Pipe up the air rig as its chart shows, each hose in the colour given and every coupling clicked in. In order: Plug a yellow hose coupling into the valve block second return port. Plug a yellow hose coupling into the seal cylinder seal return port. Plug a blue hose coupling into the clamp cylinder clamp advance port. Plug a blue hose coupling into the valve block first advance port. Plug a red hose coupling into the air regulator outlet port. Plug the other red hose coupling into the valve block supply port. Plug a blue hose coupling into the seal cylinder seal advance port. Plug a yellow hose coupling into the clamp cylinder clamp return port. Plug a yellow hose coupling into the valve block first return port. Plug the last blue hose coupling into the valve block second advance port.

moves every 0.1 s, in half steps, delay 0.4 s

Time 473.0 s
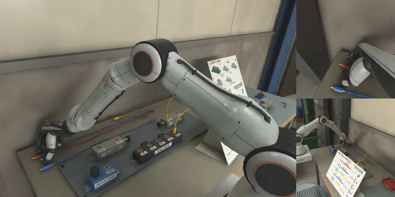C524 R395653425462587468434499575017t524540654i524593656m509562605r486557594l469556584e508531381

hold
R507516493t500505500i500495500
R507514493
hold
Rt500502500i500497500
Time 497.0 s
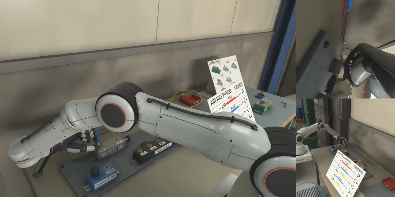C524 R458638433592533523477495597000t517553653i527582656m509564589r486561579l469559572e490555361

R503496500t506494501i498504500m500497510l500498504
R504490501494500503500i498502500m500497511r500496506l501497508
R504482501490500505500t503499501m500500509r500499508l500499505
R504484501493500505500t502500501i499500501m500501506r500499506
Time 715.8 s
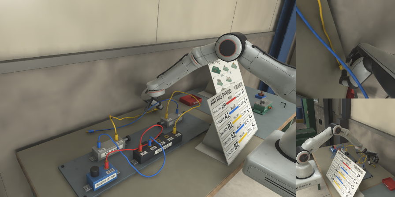C524 R520648548548574546431500572017t524539654i525593656m508562605r486557594l470555585e582531450

R501512501
R503508500500500500500
hold
Rt501501501
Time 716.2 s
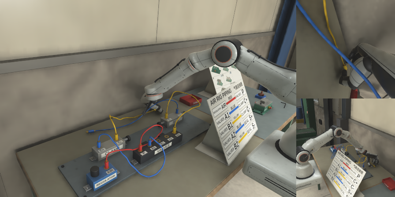C524 R521653548551574544434501575017t524539654i524593656m508562605r486557594l470555585e580537451

Rt501505501i500499501
Rt501507501i500496501
Rt501505500
Ri500496501
Rt501501500i500495500
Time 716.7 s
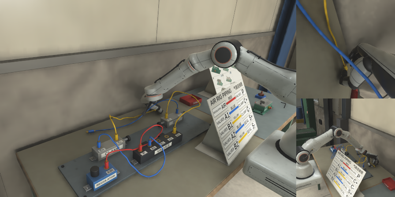C524 R521653548550574544434500575016t523540654i524592656m508562605r486557594l470555585e579538451

Rt501501500
Rt501502500i501495500
Rt501503500i501495500
hold
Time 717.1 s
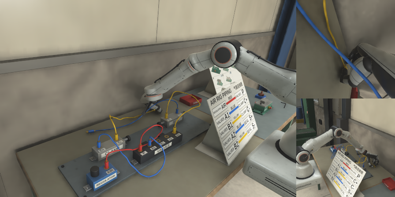C524 R520653549550574544434500575009t524545654i525590656m508562605r486557594l470555585e579538451

Rt500503500i500495500
Ri500495500
Rt500503500
Ri501495500
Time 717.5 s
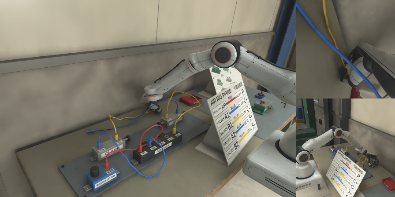C524 R520653549550574544434499575006t524547654i525588657m508562605r486557594l470555585e579538451

Rt501503500i501495500
Rt500503500
Rt500498500i500498500
Rt501506496i501492496m500500498r500500498l501500498
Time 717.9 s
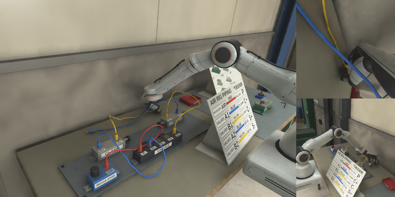C524 R520653549550574544434499575002t524550654i525585657m508562605r486557594l470555585e579538451

Rt502515492i503484492m500500495r500500496l501500496
Rt503522489i504479488r500500496
Rm500500495r500500496l501501496
Ri503479489m501500496r500500496l501501496
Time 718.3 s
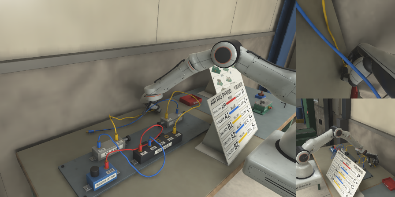C524 R520653549550574544434499575001t524551655i525584657m508562605r486557594l470555585e579538451

Ri500479488m501500496r500500496
Rm500500496r500501496l500501497
R507508498t505521488m500500496r500501496l500501497
Rm500500496r500501496l500501497
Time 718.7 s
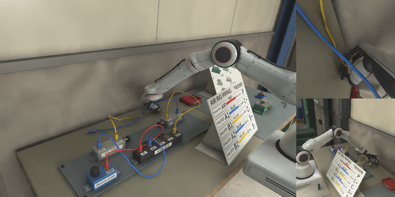C524 R521653549550575544434499576000t524553654i530583656m509562599r486557589l470556580e580538451

Rm500501496r499501496l500501497
Rm498495498
hold
hold
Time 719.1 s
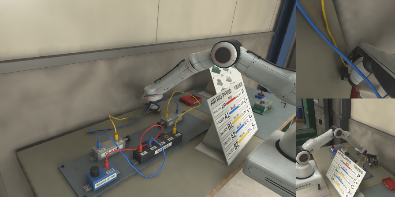C524 R520653549550574544434500575000t523553654i526583656m509562593r486558584l470558576e579538451

hold
hold
hold
hold
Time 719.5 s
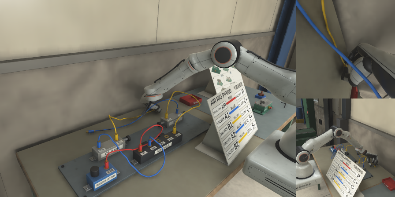C524 R520653549550574544434500575000t523553654i526583656m507557591r486558581l469558573e579538451

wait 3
R507486498
R507462498497500497500
R506424497497500497500
R505402491496502499500
R504392484492502500500
R502394477490502502500
R500394470489502503500
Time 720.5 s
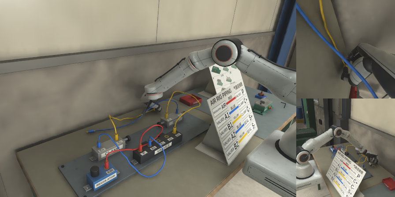C524 R521650548551574544434501575000t523553654i526582656m507557591r486558581l469558573e580535451

R498396463485502502500
R498400452480498504500
R495408441473496505500
R496428434468492506500
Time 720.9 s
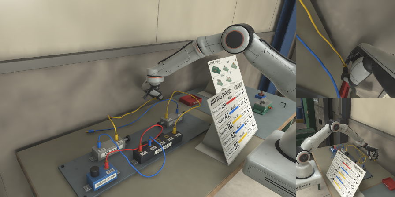C524 R521629545551576540434504575000t523553654i526582656m507557591r486558581l469558573e586521446

R494442429465488506500
R496460431465486506500
R497470435465486509500
R499480439465486509500
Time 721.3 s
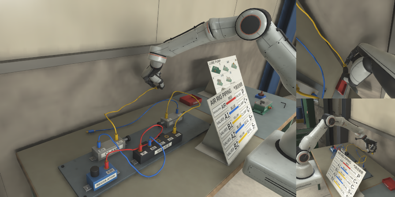C524 R521609535548582531433512573000t523553654i526582656m507557591r486558581l469558573e594509440

R499486442465484509500
R499492445465482509500
R501494446464482510500
R501494449465484511500
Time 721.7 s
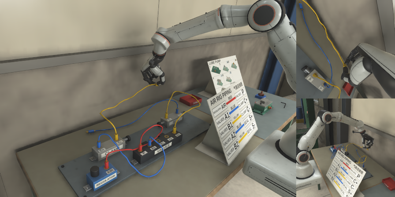C524 R519600518541590513424526559000t523553654i526582656m507557591r486558581l469558573e602500436

R499496450466484510500
R499500450465482511500
R499502453467482513500
R499502453468482514500
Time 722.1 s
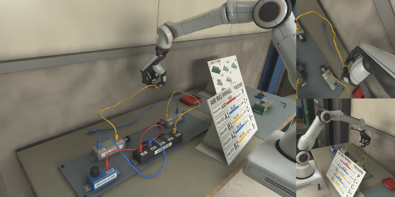C524 R518599506536593499416533543000t523553654i526582656m507557591r486558581l469558573e604499437

R499504453468482514500
R500506456468484514500
R500510456468484514500
R500512456467484516500
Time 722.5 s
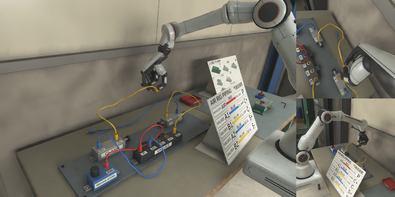C524 R517599495530594481409534523000t523553654i526582656m507557591r486558581l469558573e605500439

R500516456467484516500
R500522456467484516500
R501526457465486514500
R504536457465488514500
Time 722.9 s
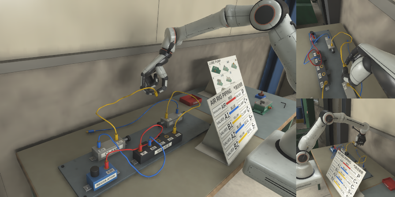C524 R516600484525590465404528504000t523553654i526582656m507557591r486558581l469558573e605502443

R507550454464490513500
R509566454465494511500
R510580460468496508500
R508572477478498507500
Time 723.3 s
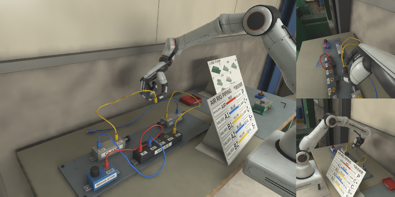C524 R516604474521583448402516487000t523553654i526582656m507557591r486558581l469558573e602508449

R507556493
R504526501497500503500
R504508498
hold
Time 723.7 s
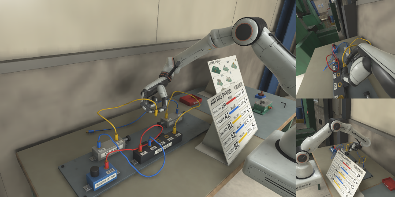C524 R517617464518570431403504478000t523553654i526582656m507557591r486558581l469558573e597519456

R501498499
hold
hold
hold
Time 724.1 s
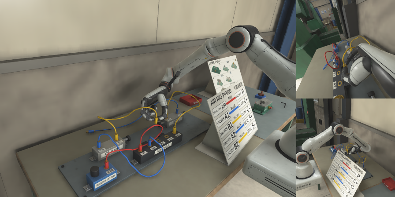C524 R517625463518566427403501477000t523553654i526582656m507557591r486558581l469558573e595525460

R506512484503500500500
R510526468506500497500
R511532458504500496500
R511530458504502496500
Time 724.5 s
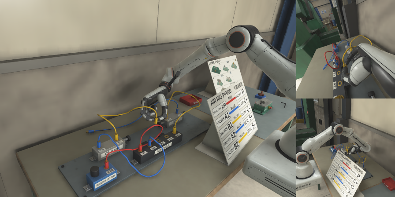C524 R517625463517567428403501477000t523553654i526582656m507557591r486558581l469558573e595525459

R511524464504500498500
R510512471503500500500
R510506474
R509506476
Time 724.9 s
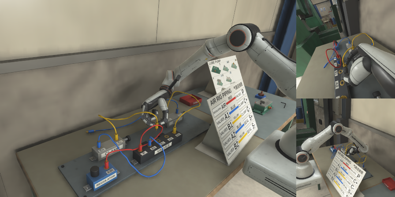C524 R518629458519568429403503477000t523553654i526582656m507557591r486558581l469558573e594523457

R506508484
R504510493
R503512497
R501514499
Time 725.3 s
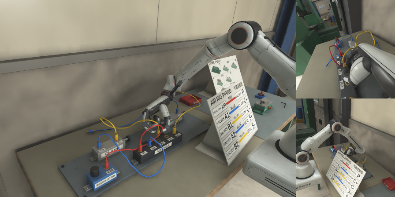C524 R520634451519569430403505478000t523553654i526582656m507557591r486558581l469558573e594521455

hold
hold
hold
hold
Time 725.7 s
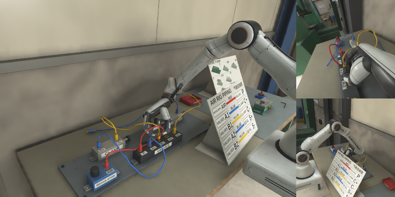C524 R521636449519569430403505478000t523553654i526582656m507557591r486558581l469558573e593521454

R504506498
R504508498
R504508498
hold
hold
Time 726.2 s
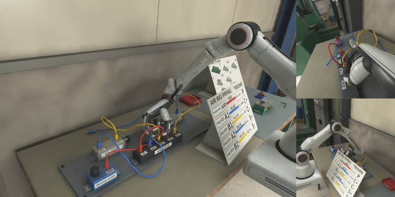C524 R521637449519569430403505478000t524553654i526582656m507557591r486558581l469558573e593522455

hold
hold
R501506499
R501508499
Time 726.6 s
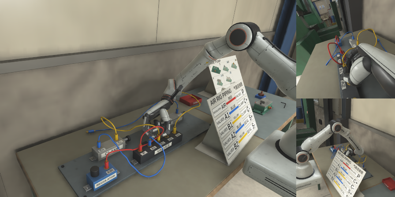C524 R521638449519569430403505478000t524553654i526582656m507557591r486558581l469558573e593522455

R503508497
hold
R503506497
hold
Rt502516491i503484491
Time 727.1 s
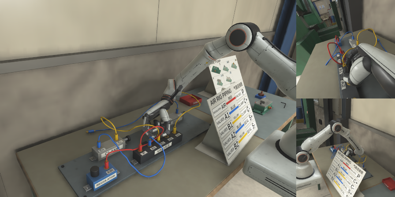C524 R520638449519569430403505478000t525553654i526582656m507557591r486558581l469558573e592522455

R503502497t500506497i501494497
R503498497t500499500i500501500
Rt500499500
R503498497t500498500i500503500
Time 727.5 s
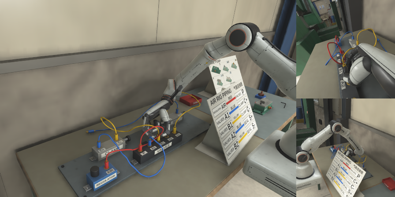C524 R520638449519569430403505478000t525553654i526582656m507557591r486558581l469558573e592523455

R503498494500500506500t500497500i500503500r501500500l499500500
R502498491499500510500t500496500i499504500
R504498493498500509500t500496500i499502500
Ri500501500r499500500l501500500
